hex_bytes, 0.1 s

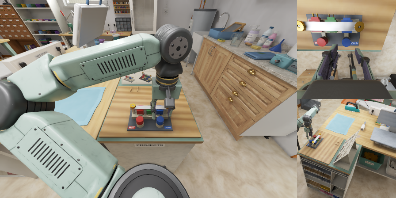R 53 307 252, 0 100 1, 100 0 1, 50. Base. Head 0 43. Camera 435, 0 68 73, 100 0 0

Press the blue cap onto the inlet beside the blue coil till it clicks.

7C980075B7FD80A7FE454800800800800800
